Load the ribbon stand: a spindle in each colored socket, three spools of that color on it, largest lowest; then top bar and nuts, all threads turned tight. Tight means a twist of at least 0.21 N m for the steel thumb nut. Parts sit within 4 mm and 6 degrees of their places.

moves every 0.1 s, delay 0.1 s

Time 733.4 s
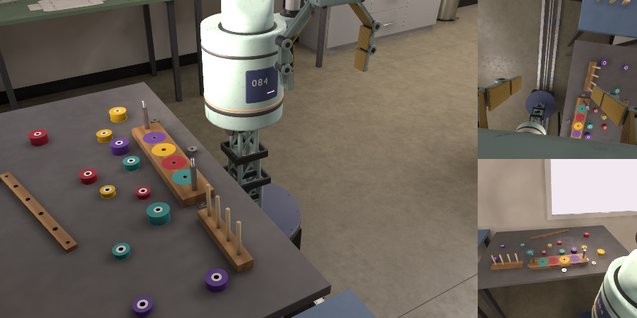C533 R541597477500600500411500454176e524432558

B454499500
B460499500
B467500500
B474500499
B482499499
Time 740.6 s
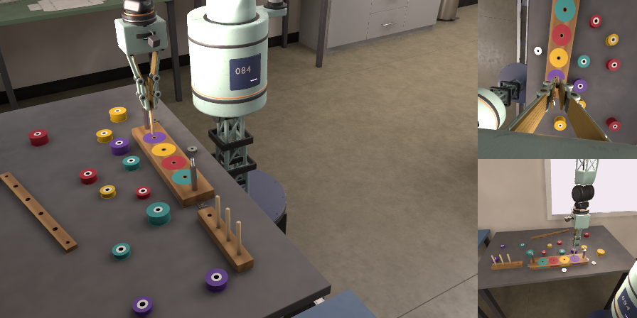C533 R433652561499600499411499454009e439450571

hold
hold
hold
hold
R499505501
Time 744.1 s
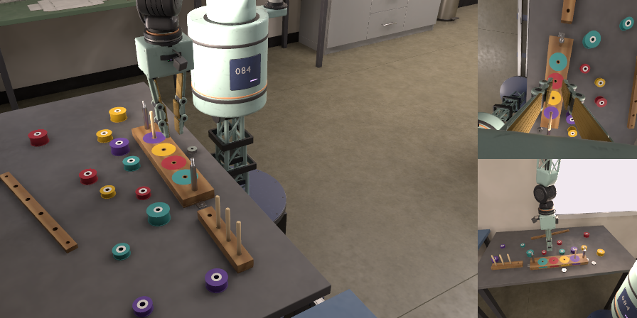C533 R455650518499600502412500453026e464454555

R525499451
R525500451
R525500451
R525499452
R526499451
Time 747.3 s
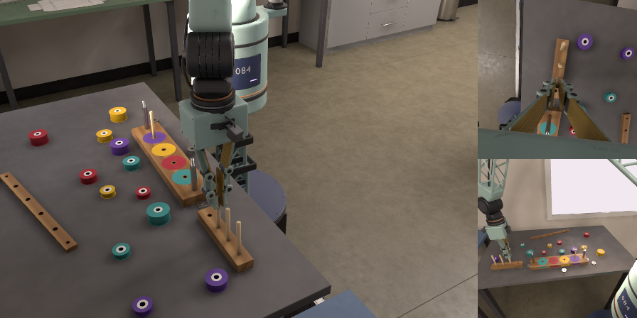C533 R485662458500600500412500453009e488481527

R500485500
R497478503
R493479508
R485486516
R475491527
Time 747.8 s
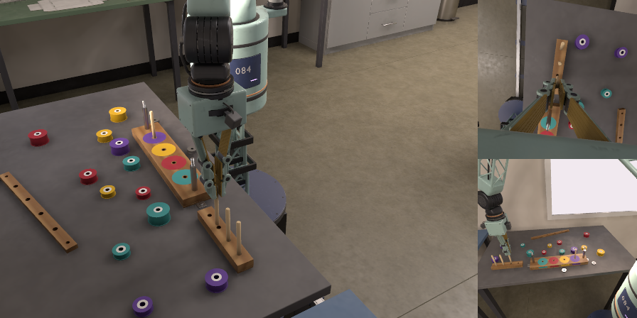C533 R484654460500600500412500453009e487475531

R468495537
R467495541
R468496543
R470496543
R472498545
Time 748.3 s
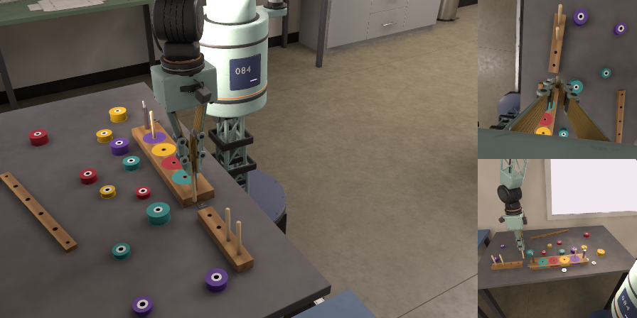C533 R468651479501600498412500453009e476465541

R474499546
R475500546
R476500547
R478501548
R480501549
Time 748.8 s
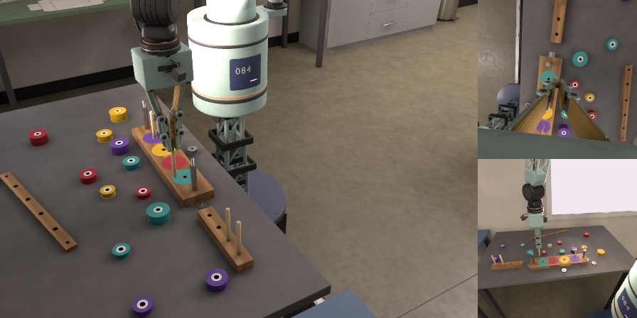C533 R452650507501600498412500453009e463456553

R483500551
R484501551
R486501550
R488502549
R492505541
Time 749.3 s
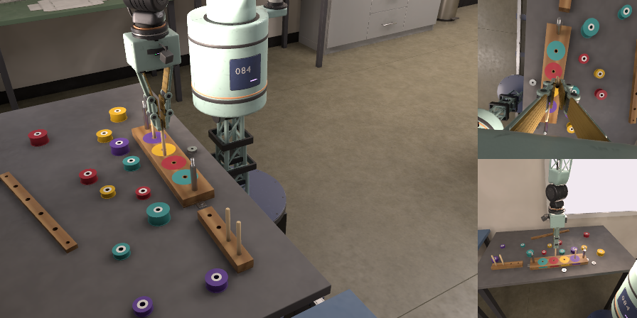C533 R444651531500600498412499453009e455452561

R495509527
R498509513
R500505504
hold
hold
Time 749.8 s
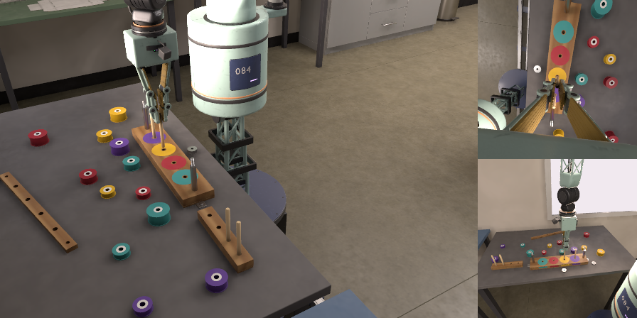C533 R442654544500600500412500453009e449453562

hold
R500505500
R500510501
R500514500
R500514500
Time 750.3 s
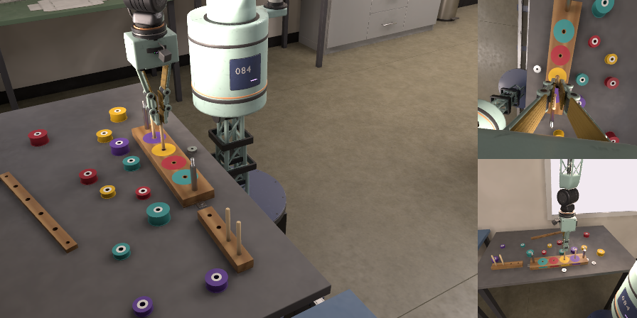C533 R442656544500600500412500453009e449455560

R500514500
R500511500
R500506501
hold
hold
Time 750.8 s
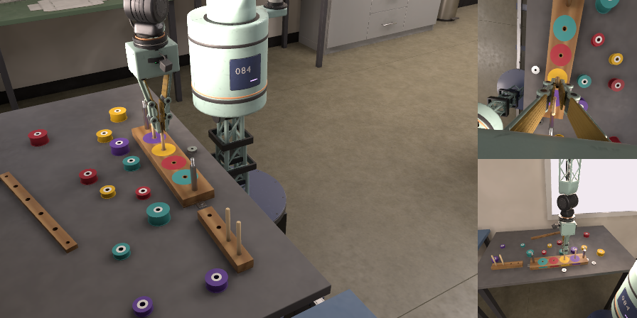C533 R442662544500600500412500453009e446460555

hold
R500502500500500500517
hold
hold
hold
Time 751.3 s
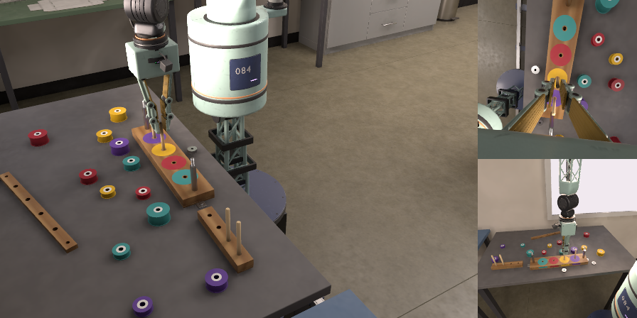C533 R442662544500600500412500453022e446460555

R500499500
hold
hold
hold
R500489499
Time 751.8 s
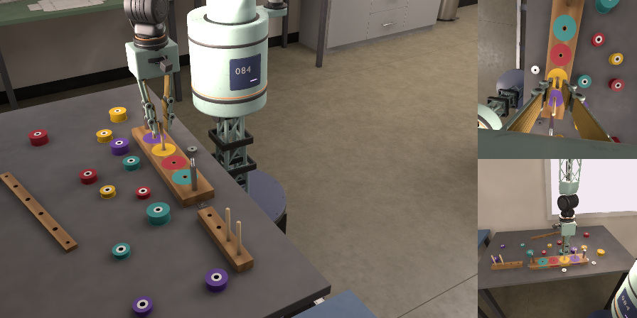C533 R442662544500600500412500453026e446460555

R502477496
R508473486
R515478472
R521488459
R524494452
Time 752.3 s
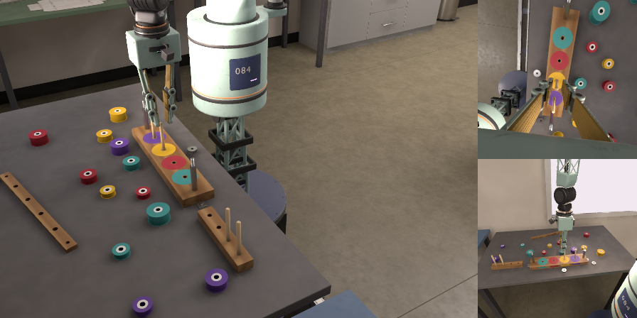C533 R445652538500600499412499453026e454452561

R525499449
R526499450
R527498450
R526498449
R526499450
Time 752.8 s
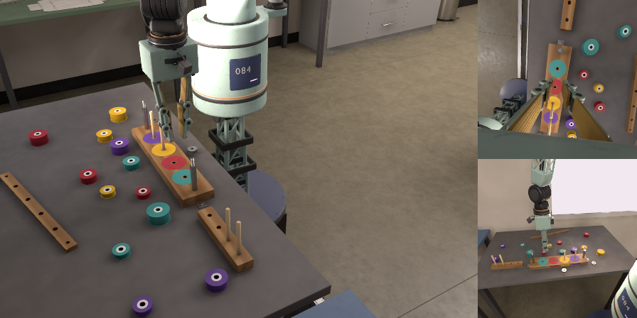C533 R458650512499600501412500453026e469455552

R526500450
R526499449
R526499449
R526499449
R526500450
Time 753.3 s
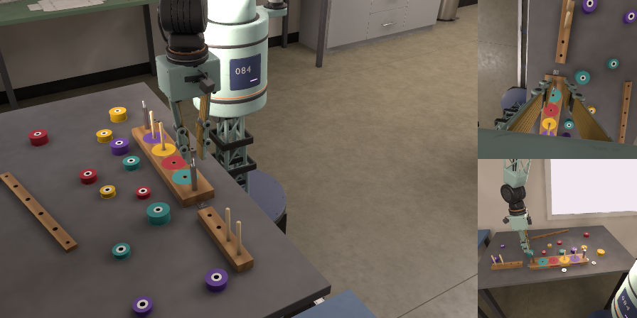C533 R472649484499600502412500453026e480463543

R526500450
R526500450
R525500451
R523502454
R517506466
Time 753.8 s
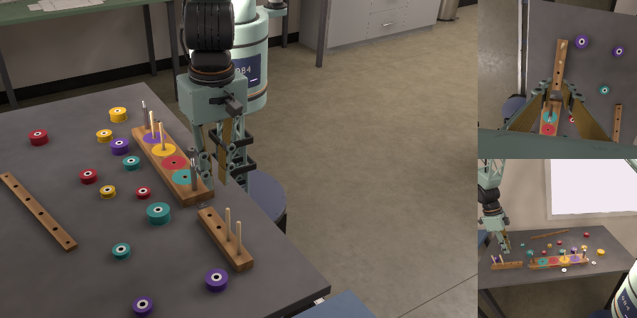C533 R486648458499600502412500453026e489474532

R510510479
R504508490
hold
hold
hold
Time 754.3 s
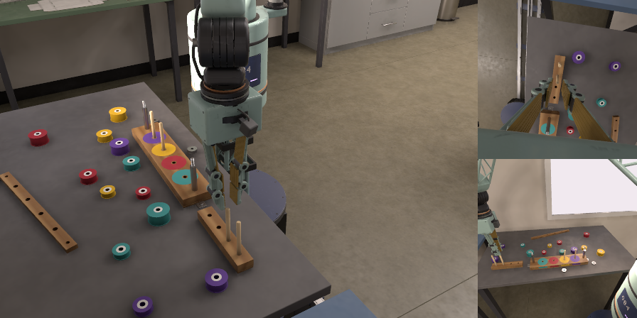C533 R491652447500600501412500453026e492481527

R499511500
R499521500
R500526500
R500522501
R500513500
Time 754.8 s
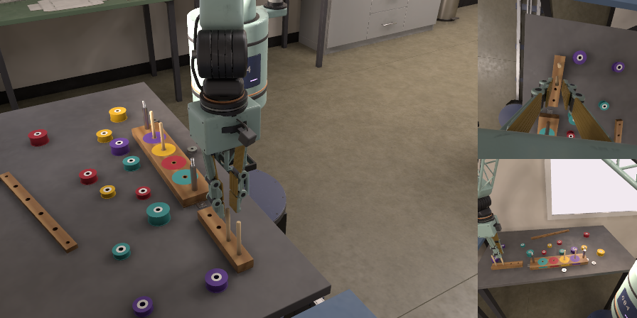C533 R491659447500600500412500453026e492485524

hold
hold
hold
R500500500500500500474
hold
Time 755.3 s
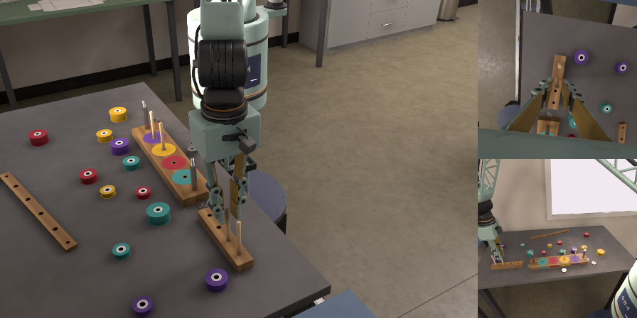C533 R491662447500600500412500453026e492487523

hold
hold
hold
hold
R500499500
R500490500
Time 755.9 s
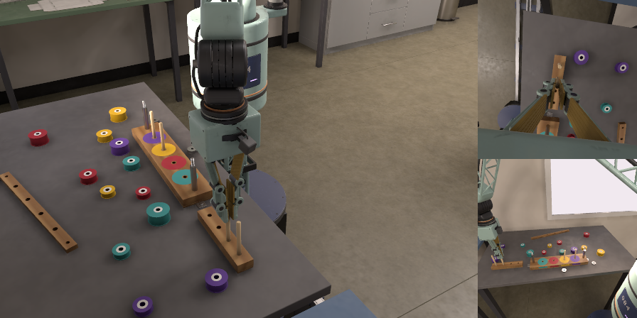C533 R491662447500600500412500453009e492487523

R499480501
R495477507
R488482513
R477490525
R469494535
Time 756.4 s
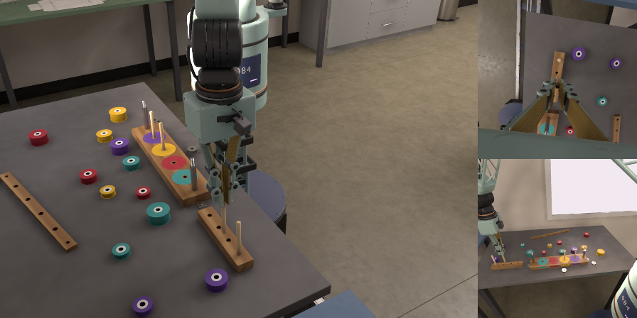C533 R487653451500600499412499453009e490480528

R466497541
R467496543
R469496545
R470496546
R472497548
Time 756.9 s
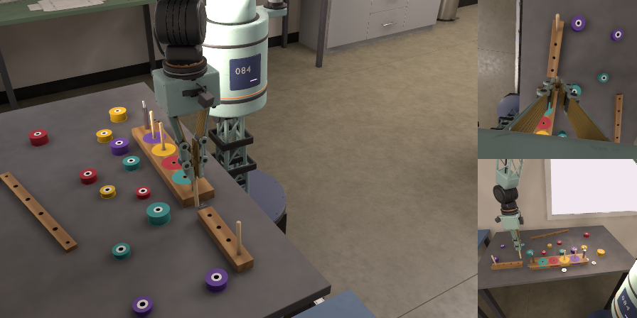C533 R470651474501600498412500453009e478468538

R475499549
R478499550
R480500551
R483500552
R485501552
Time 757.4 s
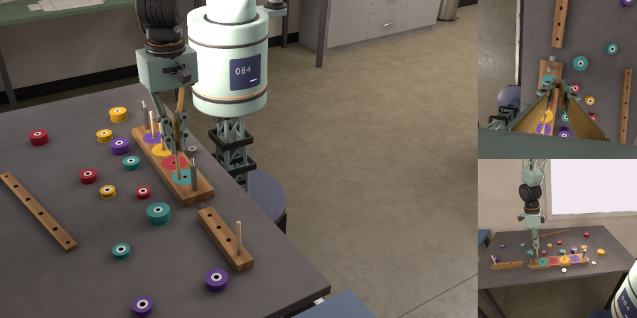C533 R457650501500600498412499453009e468459549

R487501551
R489502548
R493507536
R497510522
R499508509
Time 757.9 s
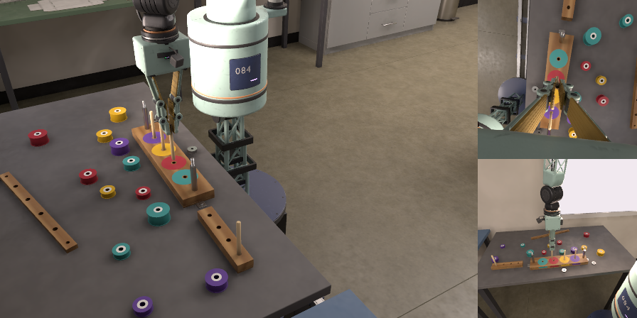C533 R451652525500600498412499453009e461453556

hold
hold
R500501499
hold
R500500500
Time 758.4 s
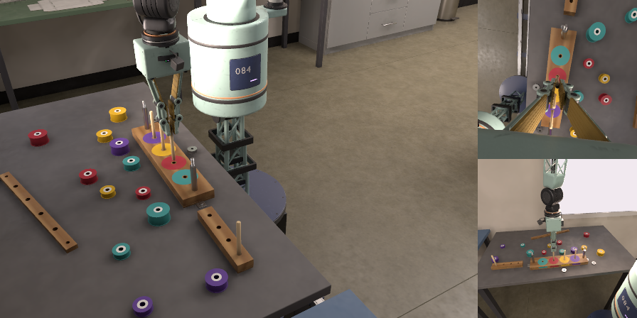C533 R451654526500600500412500453009e460455555

R500502500
R499506500
R499511500
R500514500
R500515500
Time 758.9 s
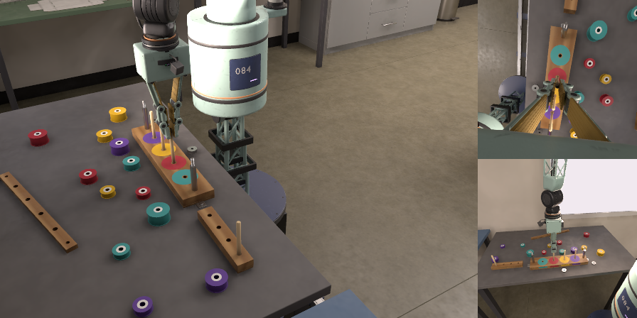C533 R451658526500600500412500453009e459458552

R500513500
R500509501
hold
R500501500
hold
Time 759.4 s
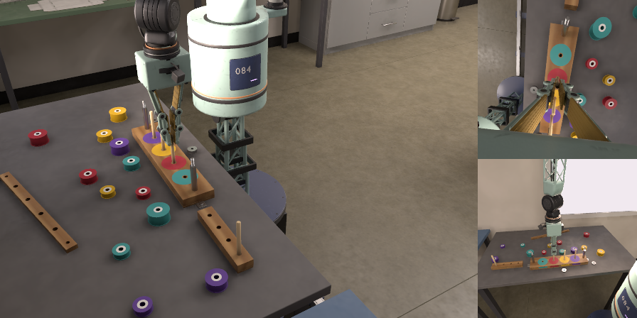C533 R451662527500600500412500453009e458461549

hold
R500501500500500500517
hold
hold
hold
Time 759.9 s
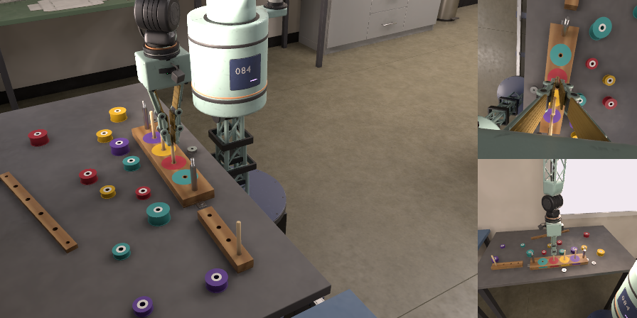C533 R451662527500600500412500453014e458461549

hold
hold
hold
hold
R500489499
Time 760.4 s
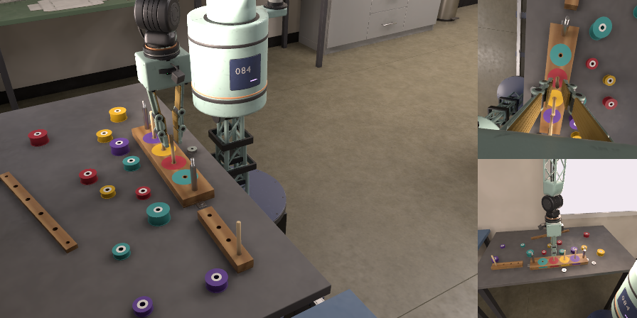C533 R451662527500600500412500453026e458462548

R501479496
R507474487
R513478475
R519486464
R523493456
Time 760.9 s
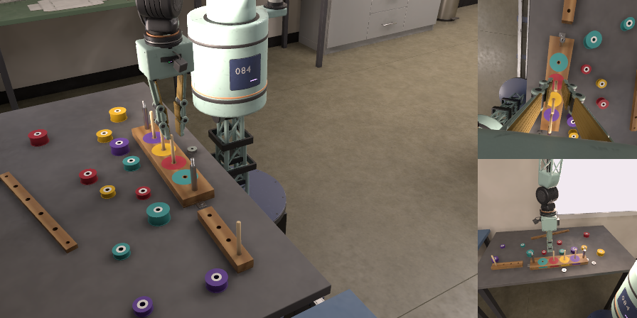C533 R455651519500600500412500453026e463455554

R524498452
R525498453
R524498453
R524499452
R524500453
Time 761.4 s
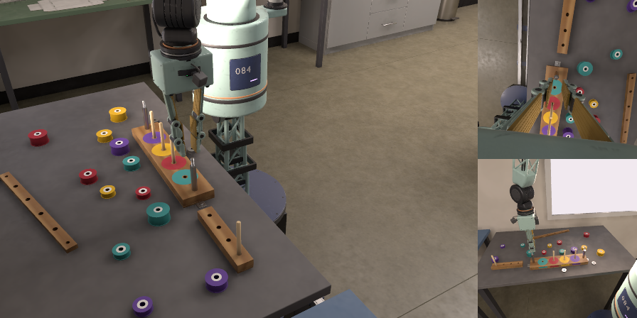C533 R467649493499600502412500453026e475459547

R524500453
R525499453
R524499453
R524499454
R524500453
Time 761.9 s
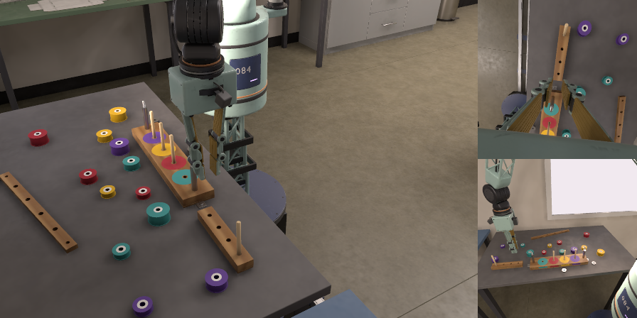C533 R480649468499600502412500453026e485468537

R524500453
R523500453
R523501455
R521502458
R515507470
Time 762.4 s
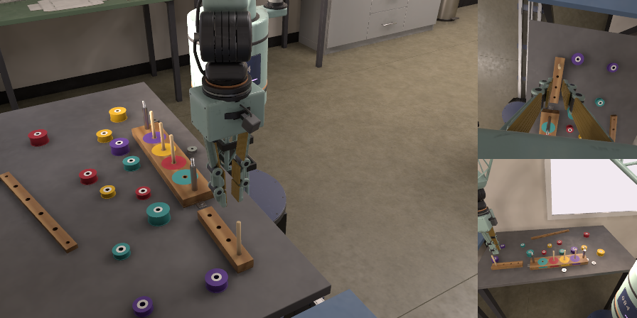C533 R493648443499600502412501453026e493480527

R509510482
R504508492
R501503498
hold
hold
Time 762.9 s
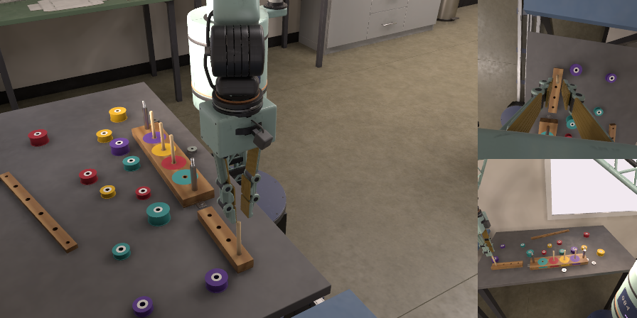C533 R497651436500600501412500453026e496487522

R500511500
R500521500
R499527500
R499522501
R500512501
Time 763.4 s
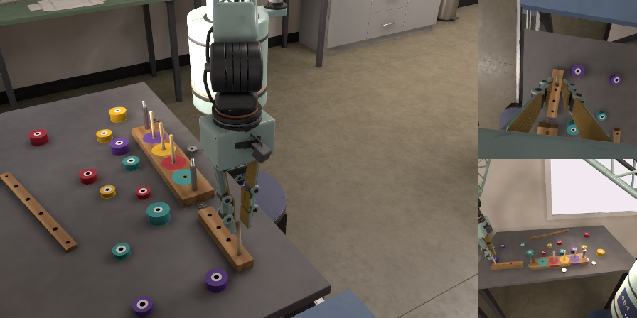C533 R496660436500600501412500453026e495491520

R500504500
hold
hold
R500500500500500500474
hold
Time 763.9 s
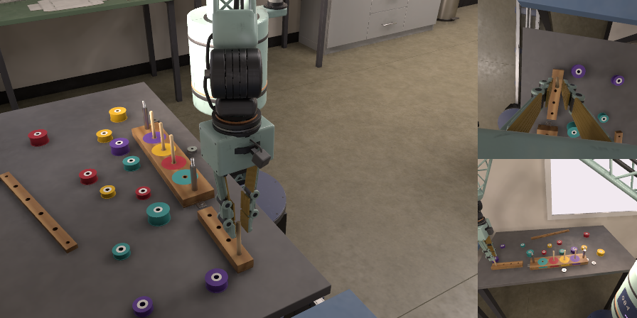C533 R496662436500600500412500453026e495493519

hold
hold
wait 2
R500499500
R500490500
R499480501
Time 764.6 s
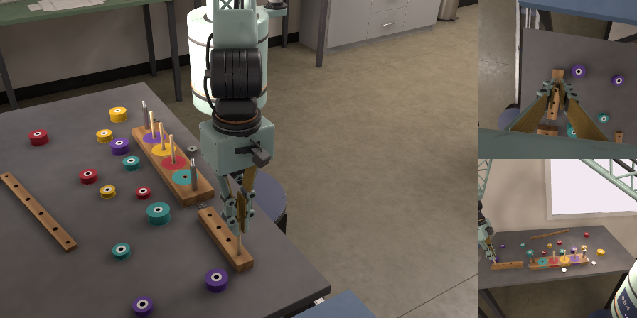C533 R496662436500600500412500453009e495493519

R494477504
R486483508
R473491516
R463496525
R459498531
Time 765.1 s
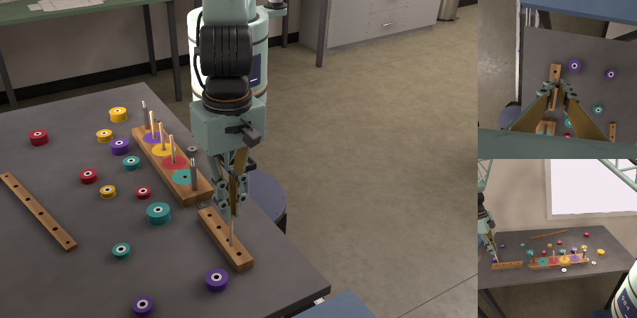C533 R490653440500600500412500453009e491485524

R459497534
R462498538
R466498541
R471497545
R475497548
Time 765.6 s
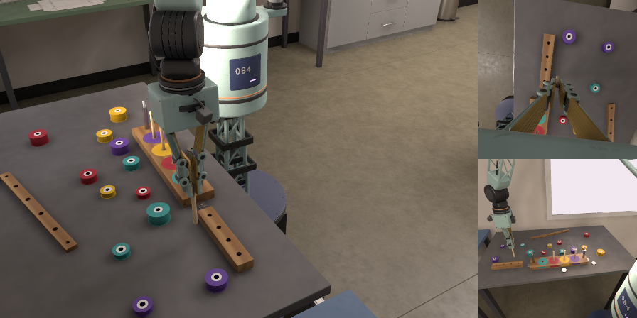C533 R469652459501600498412500453009e478474533

R480497550
R486498552
R491498553
R496499553
R500499552
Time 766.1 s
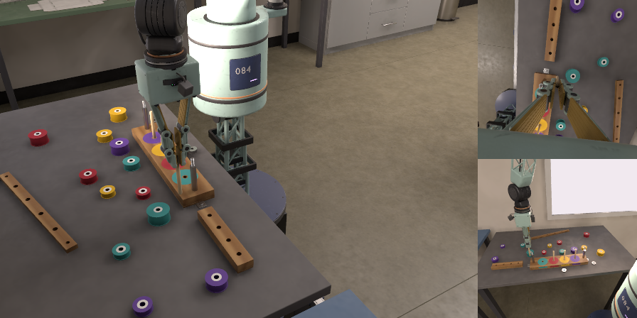C533 R460651487500600498412499453009e470462544

R503501548
R503507536
R502511521
R501509508
hold
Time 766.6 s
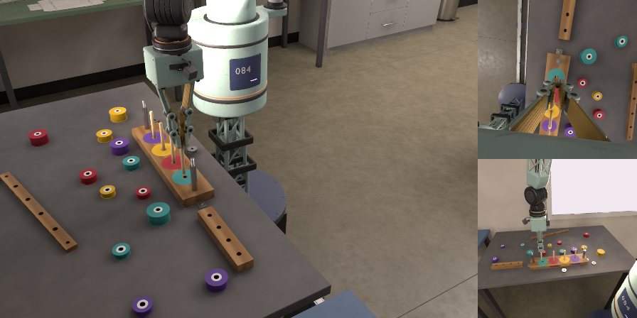C533 R460653508500600499412499453009e469458550

hold
hold
hold
hold
R500505501
R500509501
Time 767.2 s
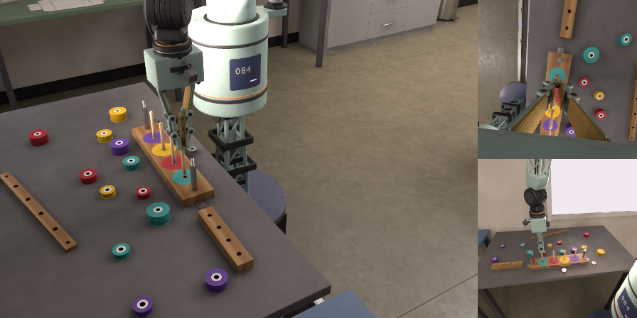C533 R460654509500600500412500453009e469458549

R500513500
R500515500
R500514500
R500511500
R500506500
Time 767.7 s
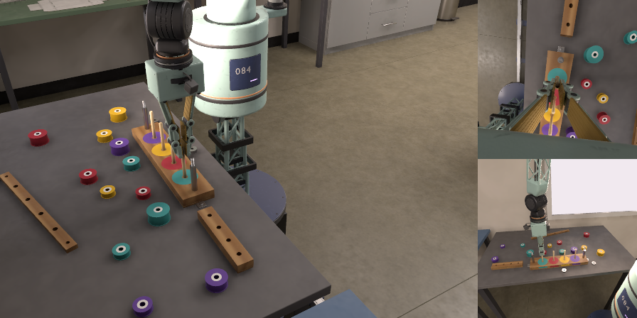C533 R460661509500600501412500453009e468463544

hold
hold
R500501500500500500517
hold
hold
hold
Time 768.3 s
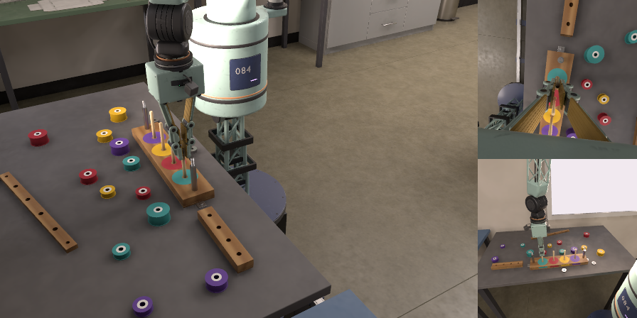C533 R460662509500600500412500453019e468465543

hold
R500499500
hold
hold
hold
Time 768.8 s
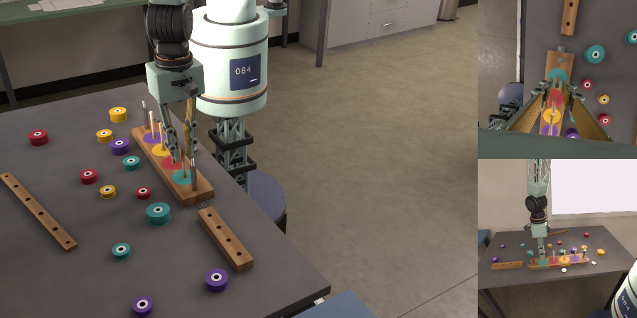C533 R460662509500600500412500453026e468464543

R499490500500500500540
R497480502500500500540
R489475510500500500540
R479479517500500500540
R469488526500500500531
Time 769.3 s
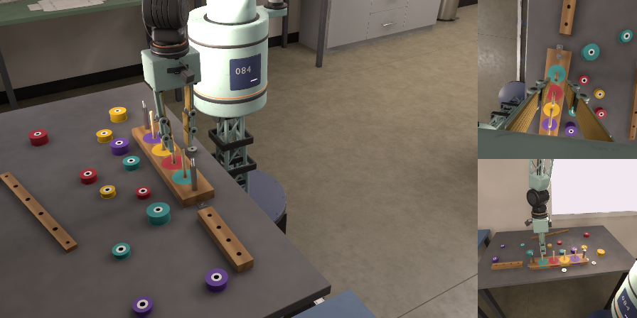C533 R457654511500600500412500453047e467459549

R463496532
R459501533
R459501534
R460502534
R460505533
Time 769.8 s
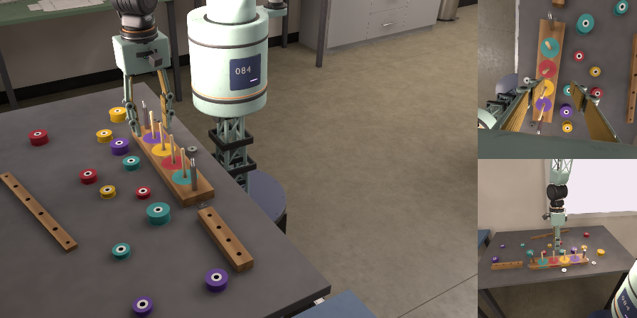C533 R437652529501600499412500453071e451454559

R461512532
R462519531
R465526529
R468530528
R471531525
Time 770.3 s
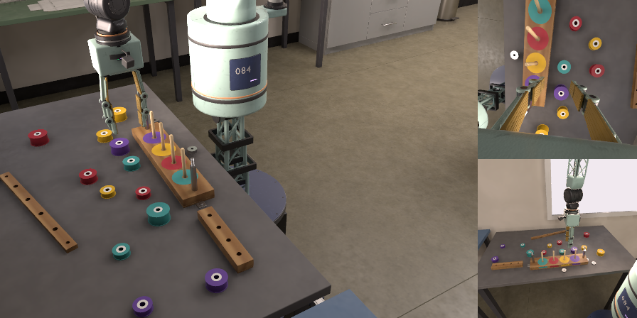C533 R416661545501600499412500453071e430459564

R474529522
R482524515
R490519508
R495510502
hold
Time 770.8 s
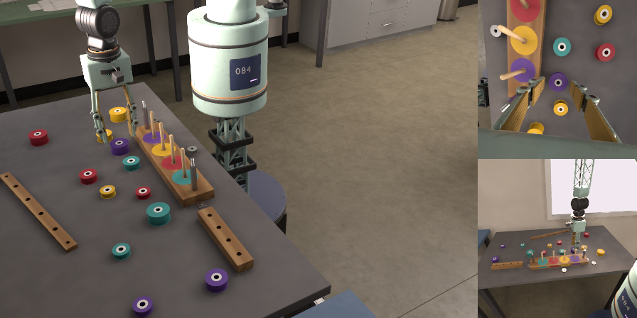C533 R407674554500600500412500453071e414472562

hold
hold
hold
hold
R500510499
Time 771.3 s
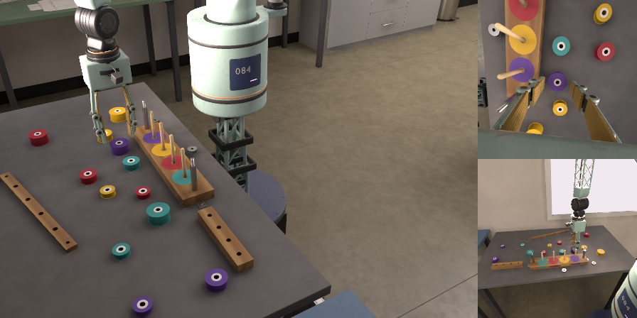C533 R406674554500600500412500453071e413472562

R500520499
R500524499
R500520501
R500512501
hold
